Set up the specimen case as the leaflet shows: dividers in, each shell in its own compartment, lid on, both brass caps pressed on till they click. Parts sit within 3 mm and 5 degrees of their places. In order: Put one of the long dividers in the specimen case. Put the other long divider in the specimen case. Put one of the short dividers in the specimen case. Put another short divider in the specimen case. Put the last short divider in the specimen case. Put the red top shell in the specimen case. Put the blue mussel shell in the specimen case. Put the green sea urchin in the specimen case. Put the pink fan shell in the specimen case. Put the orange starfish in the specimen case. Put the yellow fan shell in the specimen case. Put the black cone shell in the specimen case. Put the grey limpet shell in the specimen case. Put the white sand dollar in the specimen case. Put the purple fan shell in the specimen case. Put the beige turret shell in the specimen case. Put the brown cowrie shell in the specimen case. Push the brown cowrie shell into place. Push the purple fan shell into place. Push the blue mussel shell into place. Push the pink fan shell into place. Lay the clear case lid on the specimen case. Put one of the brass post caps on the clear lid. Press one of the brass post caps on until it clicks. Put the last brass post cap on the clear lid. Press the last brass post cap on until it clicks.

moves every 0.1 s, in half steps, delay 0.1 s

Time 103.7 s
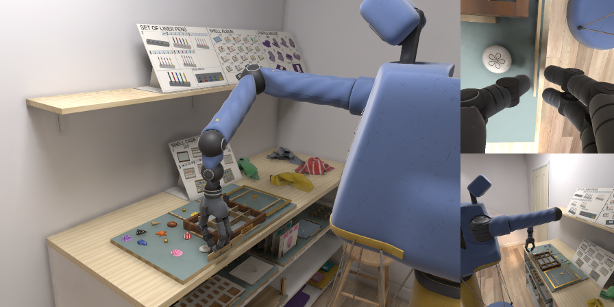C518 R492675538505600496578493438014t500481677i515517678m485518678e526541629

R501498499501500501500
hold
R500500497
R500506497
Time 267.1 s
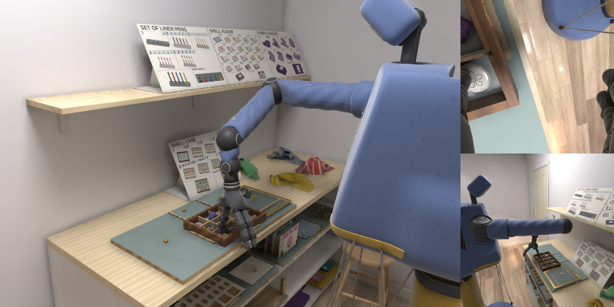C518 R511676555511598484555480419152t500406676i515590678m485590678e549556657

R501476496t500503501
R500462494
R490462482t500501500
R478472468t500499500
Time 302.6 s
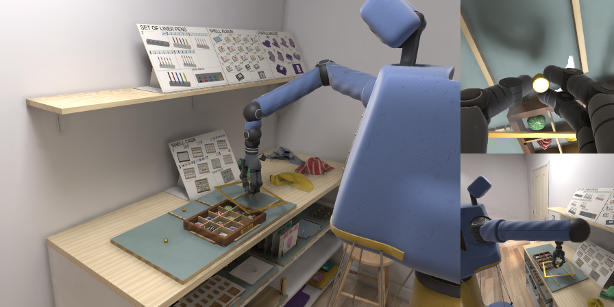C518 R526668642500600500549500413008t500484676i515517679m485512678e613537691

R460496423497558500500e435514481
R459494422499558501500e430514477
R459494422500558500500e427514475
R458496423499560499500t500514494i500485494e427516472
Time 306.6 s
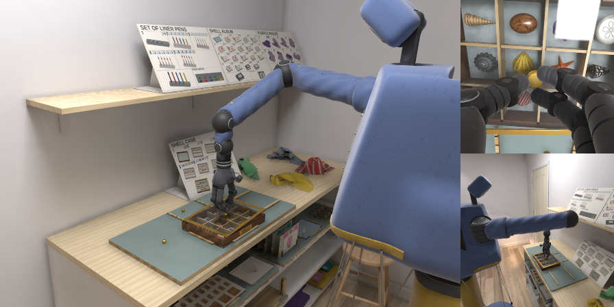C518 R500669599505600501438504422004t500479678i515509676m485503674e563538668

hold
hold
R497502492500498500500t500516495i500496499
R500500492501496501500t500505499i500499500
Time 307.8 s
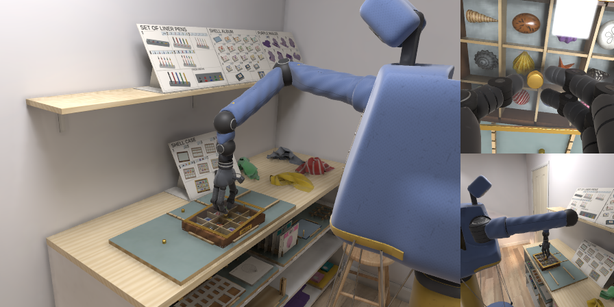C518 R501669599503600504442505419025t500471677i515520677m485518676e562536667

Rt500501500i500506501m500507502
R503500500500502500500t500499500m500505501
R507502504
R507506504
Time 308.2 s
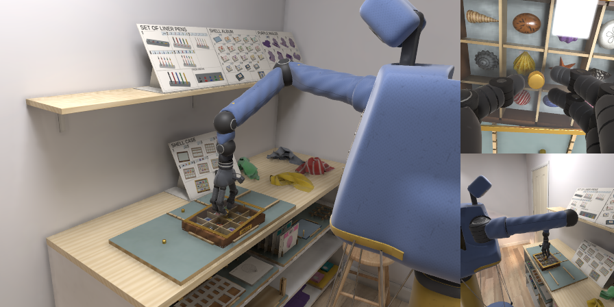C518 R501669599503600503442505419030t500473677i515525678m485525678e562536667

R504506501
R501508499
R501508499
hold
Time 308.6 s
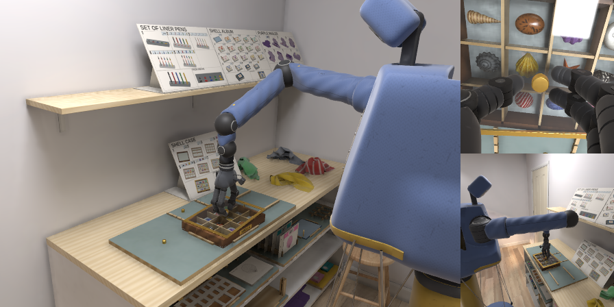C518 R502671600503600503441505419031t500472677i515526678m485526678e563538668

R501500496
hold
hold
Rt500504500i500495500m500496500
R500498494t500505500m500495500
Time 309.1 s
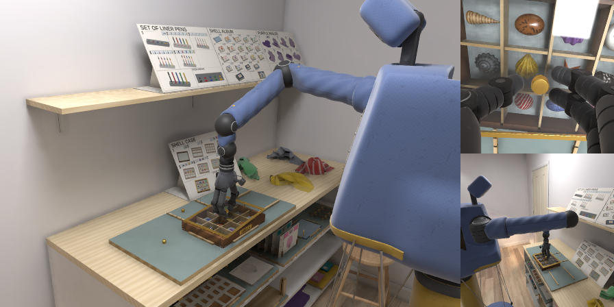C518 R502672600503600504441505419031t500472677i515526678m485526678e563538668

Rt500505500i500495500m500495500
Rt500505500i500495500m500495500
Rt500505500i500495500m500495500
Rt500505500i500495500m500495500
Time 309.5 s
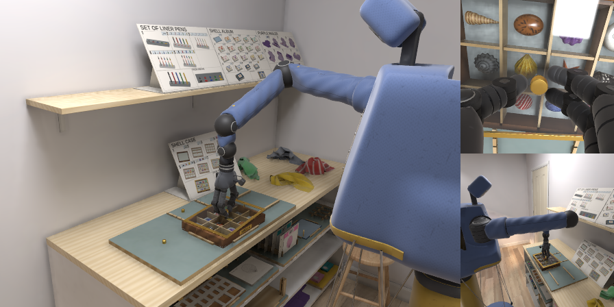C518 R502672599503600504441505419021t500477677i515521678m485521678e563538668

Rt500505500i500494500m500495500
Rt500501500i500495500m500495500
Ri500494500m500498500
Rt500504499i500498499m500497499
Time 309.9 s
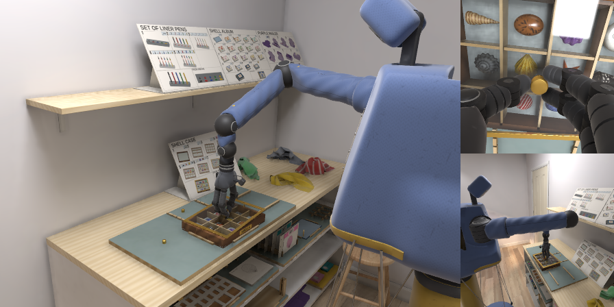C518 R502672599503600504441505419012t500481677i515515679m485516679e563538668

Rt500510496i500495497m500494497
Rt500515494i500492496m500491496
Rt500515494i500490496m500490496
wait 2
R501492499497502503500
R503488500496504504500
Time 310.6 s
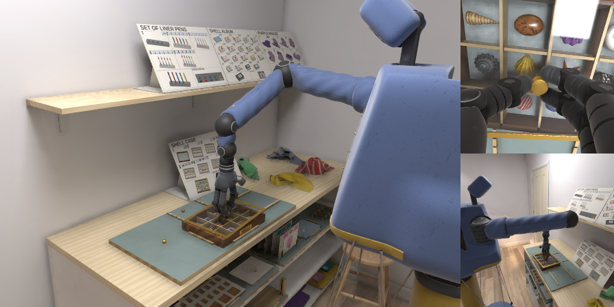C518 R502672599503600503441505419009t500483676i515513678m485515678e563538668

R506486500496504504500
R504486499496504501500
R503488497
R501490499499500501500
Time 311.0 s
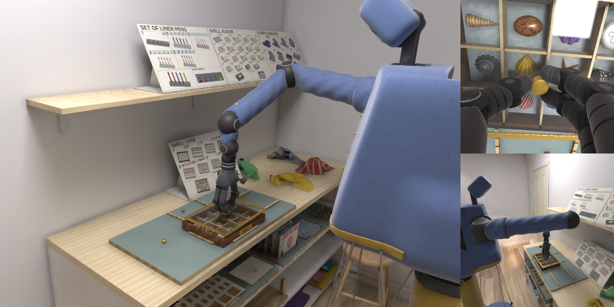C518 R502670600501600500439500421008t500483676i515513678m485515678e567539671

hold
hold
R500494494499500501500
R498494490497500503500
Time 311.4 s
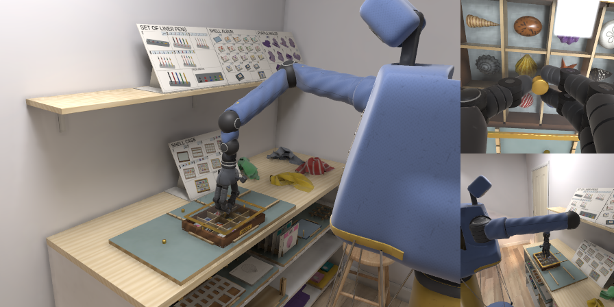C518 R503669600500600499439500421008t500483676i515513678m485515678e568538672

R496496487
R494496486
R494496489
hold
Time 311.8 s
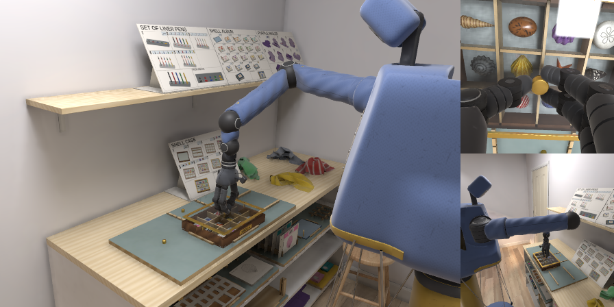C518 R502669598499600498439498421008t500483676i515513678m485515678e568539672

hold
hold
R500498497
R500502497
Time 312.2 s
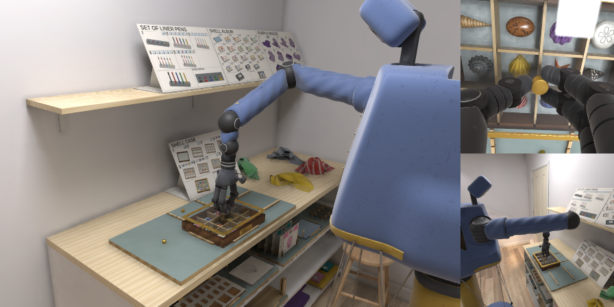C518 R501670598499600498439498421008t500483676i515513678m485515678e568539671

R500504497
R500502497
R500502497
R500502497
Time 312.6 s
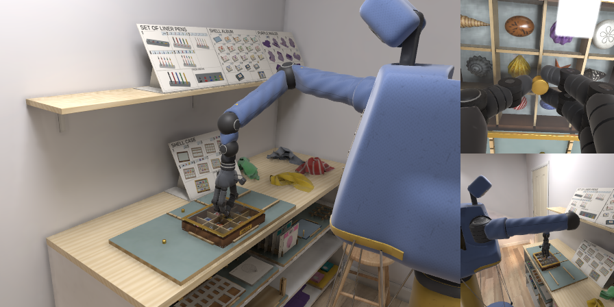C518 R501671598499600498439498421008t500483676i515513678m485515678e567540671

hold
hold
hold
R503502497t500512495m500489496
R501506496503500500500
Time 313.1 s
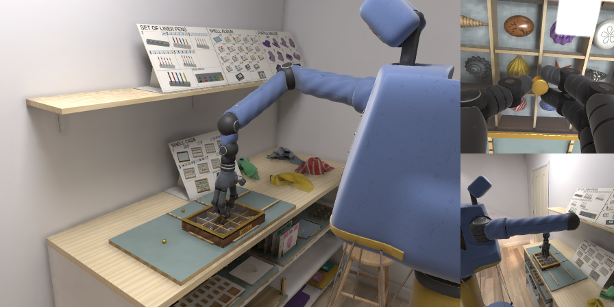C518 R501672598499600498439498421008t500483676i515513678m485515678e567541671

R501506496
R501502496
hold
hold
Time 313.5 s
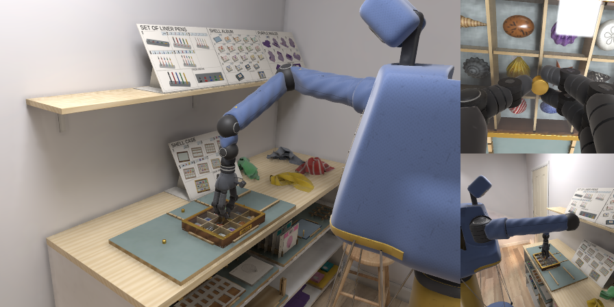C518 R501674597499600499439499421008t500483676i515513678m485515678e566542671

R501500496t500506498i500496499m500494498
Rt500499500i500499500m500499500
Rt500498500i500502500m500502500
Rt500497500i500503500m500503500
Rt500497500i500504500m500504500
R501500499t500494500i500508500m500506500
Rt500493501i500508500m500505500
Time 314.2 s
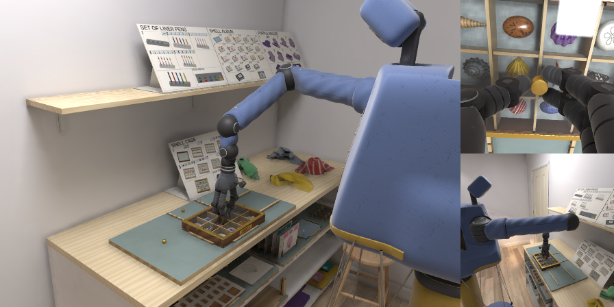C518 R501674597499600499439499421014t500481676i515516678m485518678e566542670

Rt500493501i500505500
Rt500494501m500501500
Rt500495501
Rt500495501
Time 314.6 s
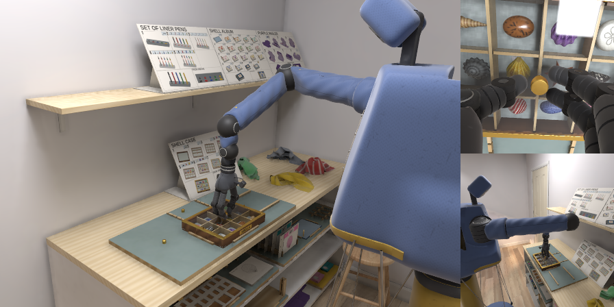C518 R501674597499600499439499421025t500475676i515522678m485523678e566542671

Rt500496501
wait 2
R500486497t500503501i500497500m500496500
R496470493t500504500
R473454479t500505500i500497500
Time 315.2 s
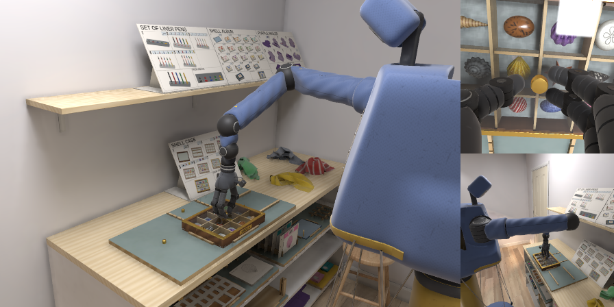C518 R501672597499600499439499421025t500474677i515521678m485521678e566541671

R447450463t500503499m500498499
R418466446t500507497i500495498m500494498e430484443
R397488434t500502499i500499499m500498499e414498431
R390498430501502499500t500505499i500496499m500496499e408506420
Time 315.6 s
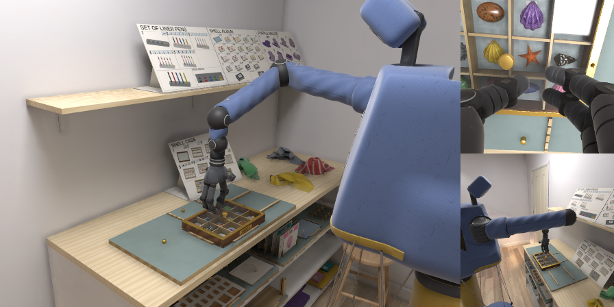C518 R488664589499600499439499421014t500480675i515517677m485516677e558537664

R390498430t500507498i500495499m500495498e412508415
R393500430e419512414
R391496431t500496502i500504502m500505502
R394500431
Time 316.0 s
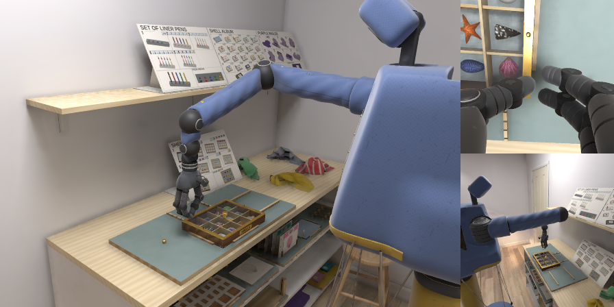C518 R463665574501600499438500421003t500487673i515513676m485512675e538538645

R401510435501502501500
R423534451
R451554467m500501500e465540447
R477552486
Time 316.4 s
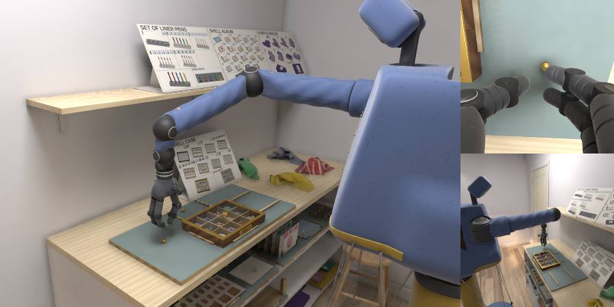C518 R445670562502600500438501422017t500480677i515519678m485519678e524543625

R493538496
R503522500
hold
hold
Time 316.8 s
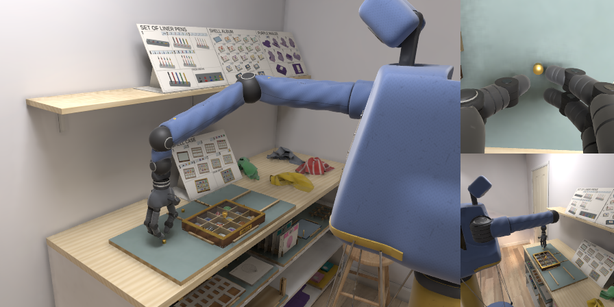C518 R443677561501600500438500422017t500480677i515519678m485519678e521549621

hold
R501506499
R503516497
R503524497
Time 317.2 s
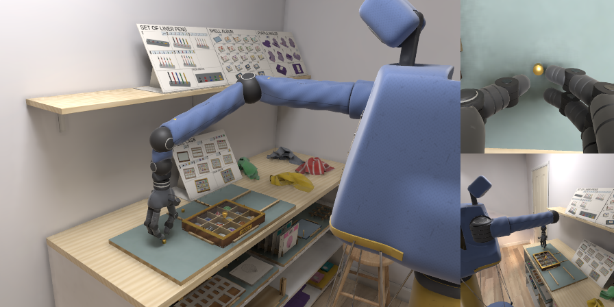C518 R443678561500600500438500422017t500480677i515519678m485519678e522549622

R500526497
R500522497
R501512499
R503504497
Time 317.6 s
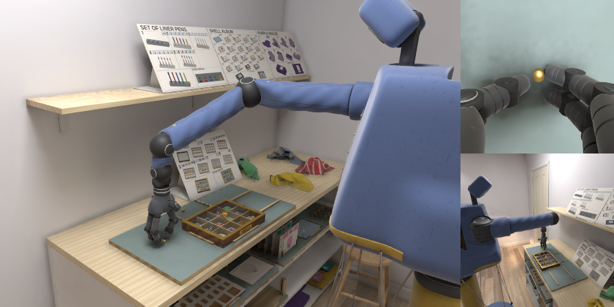C518 R443684561500600500438500422017t500480677i515519678m485519678e521553621

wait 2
R500498497
R500496497i500500499
hold
R503496497
hold
Ri500500501
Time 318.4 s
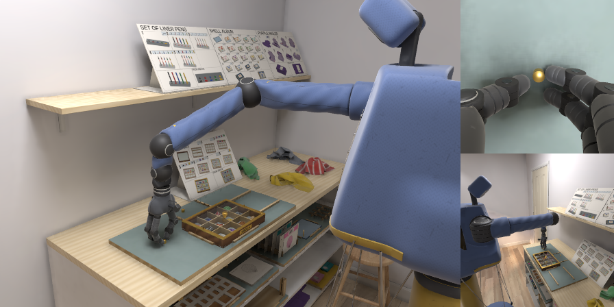C518 R443683561500600500438500422017t500480677i515519677m485519678e521553621

Rt500504500i500497501m500495500
Rt500505500i500496501
Rt500505500i500495500m500495500
Rt500505500i500494500m500494500
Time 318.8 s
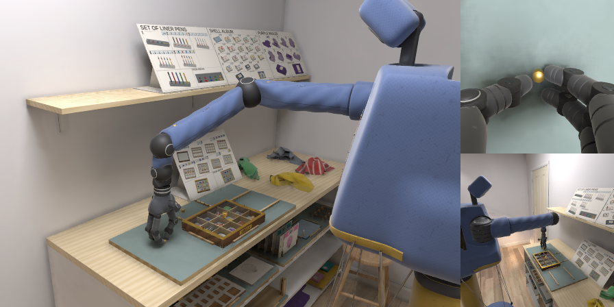C518 R443683561500600500438500422010t500483677i515517679m485515678e521553621

Rt500505500i500494500m500495500
Rt500500499i500499500m500494500
Rt500502499i500497498m500499499
Rt500505498i500494498m500498499
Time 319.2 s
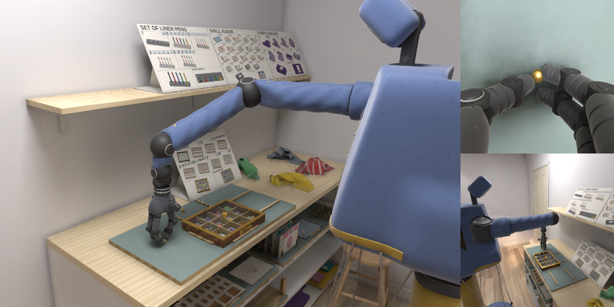C518 R443683561500600500438500422005t500485677i515515679m485510678e521553621

Rt500507498i500493498m500498499
Ri500494498m500498499
hold
Rt500505498i500493497
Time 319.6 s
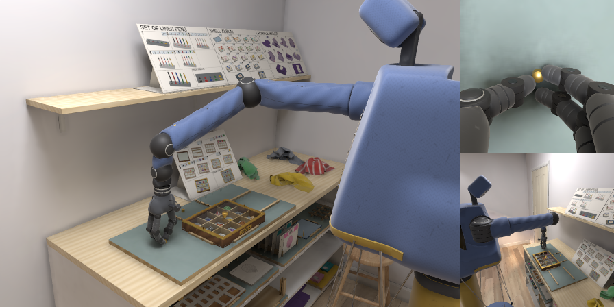C518 R443683561500600500438500422002t500486677i515515679m485508677e521553621

hold
hold
R500492497
R500482497
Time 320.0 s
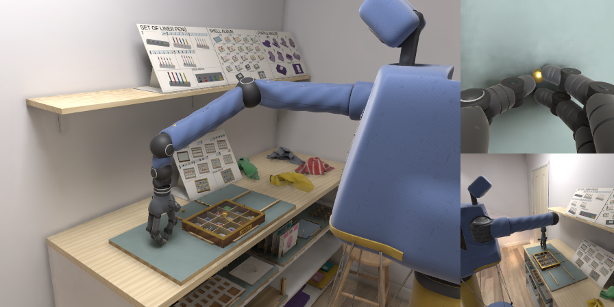C518 R443683561500600500438500422002t500486677i515515679m485507677e521553621

R501466499e499478501
R501452499500496500500
R507440498500478500500
R516438501500456500500
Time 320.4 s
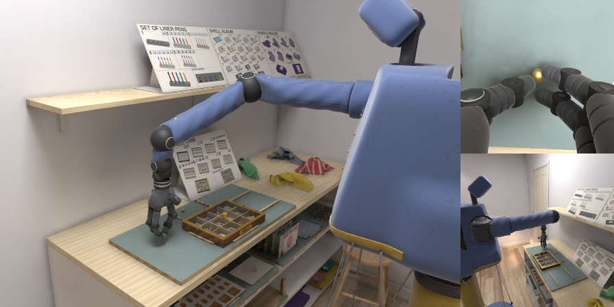C518 R443676561500600500440500420002t500486677i515515679m485507677e522548622

R520450505500430500500
R526472505501412499500e506444500
R528486505501404499500e504446496
R528492505500400500500e507454501
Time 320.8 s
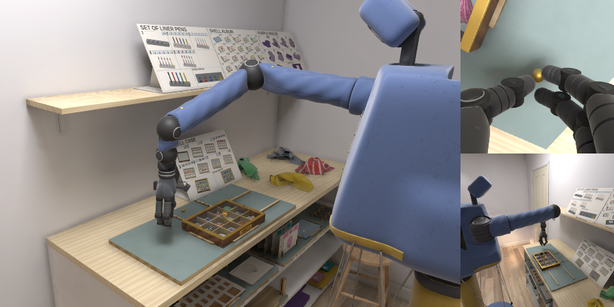C518 R448667563500600500491500400002t500486677i515515679m485507677e524536624

R528496505500400500500e509460503
R530498507500400500500e504458493
R530498507501402499500
R528496505503402500500
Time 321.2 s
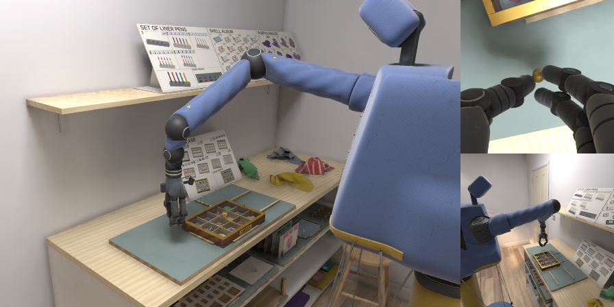C518 R454667565500600500561500421002t500486677i515515679m485507677e526525624

R530498504500400500500
R530496507500402500500e505456489
R528496508500402500500e504452482
R528498505500402500500e504456482
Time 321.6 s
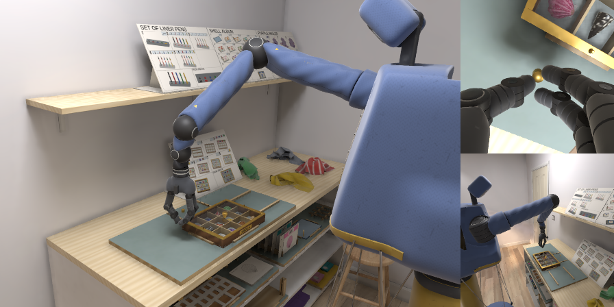C518 R460667566500600500599500483002t500486677i515515679m485507677e527515622

R530498504500402500500e504460482
R528496505500402500500e502460477
R528498505500400500500
R528498505500400500500
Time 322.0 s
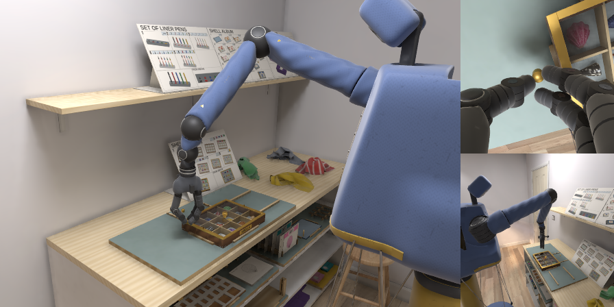C518 R466667568500600500584500554002t500486677i515515679m485507677e528504617

R530496507501400501500
R530496507503402500500e501462465
R528496505501402499500e499462460
R530498504500402500500e499466463
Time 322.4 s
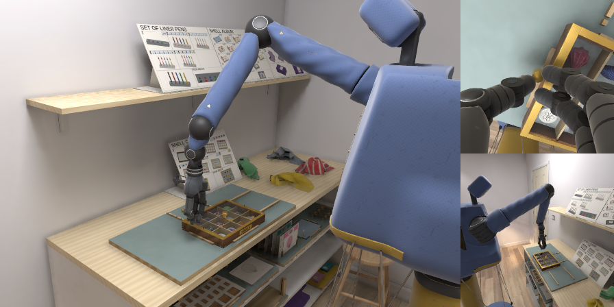C518 R472667570500600501525499597002t500486677i515515679m485507677e529495610

R528498505500402500500e501470470
R527498507500404500500e504484487
R527500507500408500500e504498507
R527504507500414500500e505506518
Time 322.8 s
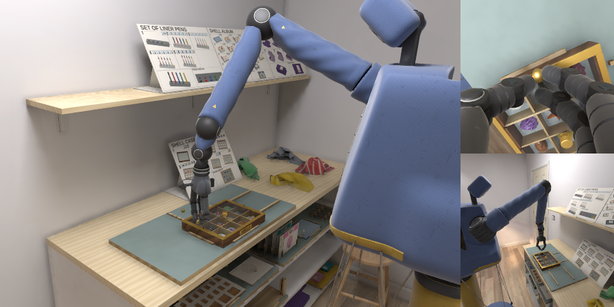C518 R478667571500600500454500589002t500486677i515515679m485507677e530488604

R520512502501436499500e497516517
R511518500501462499500e493524513
R503512497500482500500e495518509
Re497512506
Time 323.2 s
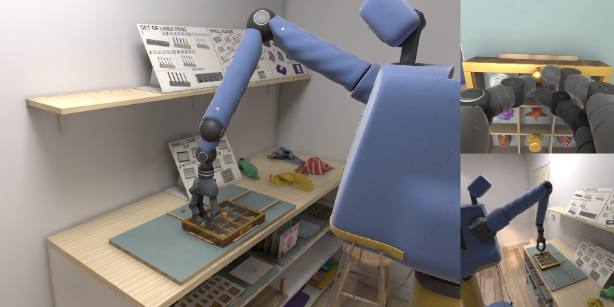C518 R481670572500600500422500563002t500486677i515515679m485507677e530490607

hold
hold
R500500497501502499500e496512507
R497502497e495520511
R499504499503500500500e498524520
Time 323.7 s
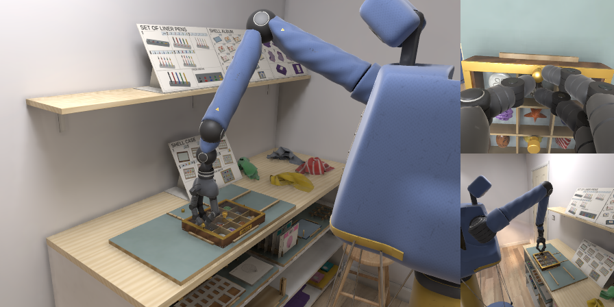C518 R481670572500600500422500563002t500486677i515515679m485507677e530491608

R500502497503500500500e500524523
R501502496e499528524
R500504497e499524521
R500502497e499516513
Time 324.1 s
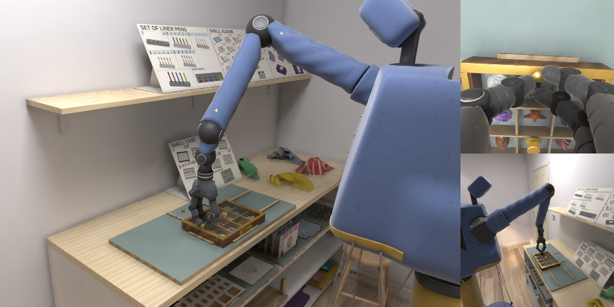C518 R481671572501600501422500563002t500486677i515515679m485507677e530495612

hold
hold
R500500497e499514513
R500504497500498500500e500522520
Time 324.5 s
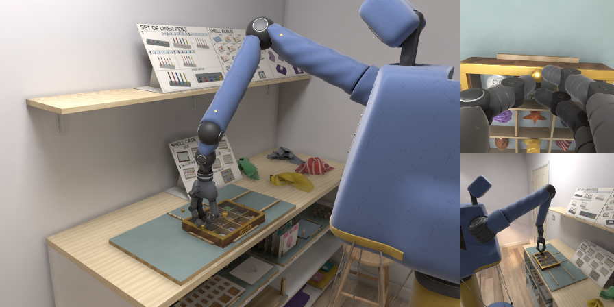C518 R481672572501600501422500563002t500486677i515515679m485507677e530497614

R500504497e499520516
Re499510507
hold
hold
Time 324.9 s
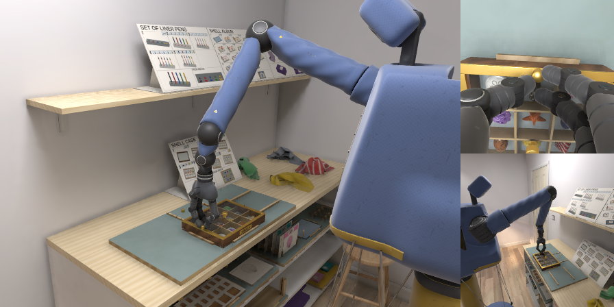C518 R481673572501600501422500562002t500486677i515515679m485507677e530499616

Rt500503499i500495498
Rt500501500i500498500
Rt500499500i500501500m500501500
Rt500498500i500502500m500503500
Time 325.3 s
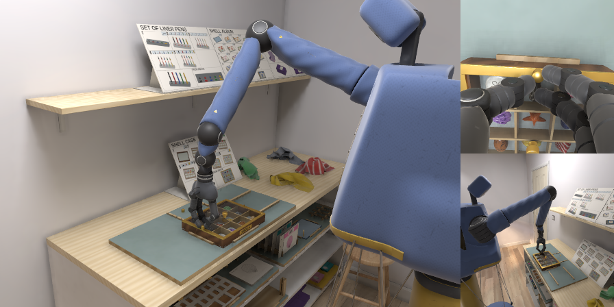C518 R481673572501600501422500562003t500486677i515515679m485507677e530499616

Rt500497499i500503499m500504500
Rt500496499i500504499m500505500
Rt500497500i500503500
Ri500501500m500505501
